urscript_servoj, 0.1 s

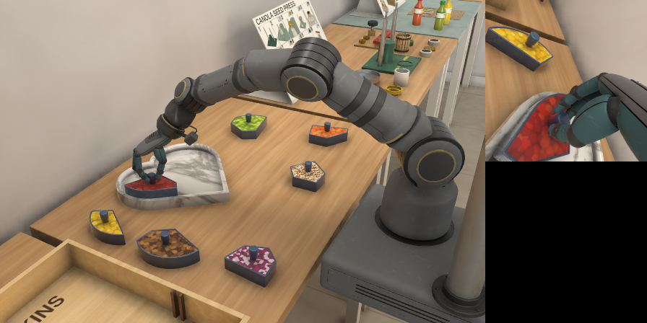R joints -30 49 -35 78 71 44 -76, 620 140 866, 1 1 -100, 77 64 1, 11, tips 13 27 104, 20 50 105, 5 50 105. Torso joints 502. Base. Camera -76 826 1467, 47 -72 -51, -85 -53 -2
servoj([-0.5192, 0.8614, -0.6075, 1.3536, 1.2475, 0.7630, -1.3220])
rq_move(221)
set_thumb([0.013, 0.027, 0.104])
set_index([0.020, 0.050, 0.105])
set_middle([0.005, 0.050, 0.105])
set_torso([0.502])
set_base([0.000, 0.000, 0.0000])

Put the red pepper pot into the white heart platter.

servoj([-0.5171, 0.8698, -0.5950, 1.3618, 1.2603, 0.7463, -1.3380])
rq_move(255)
set_thumb([0.014, 0.036, 0.101])
set_index([0.019, 0.043, 0.103])
set_middle([0.005, 0.047, 0.104])
set_base([0.000, 0.000, -0.0001])
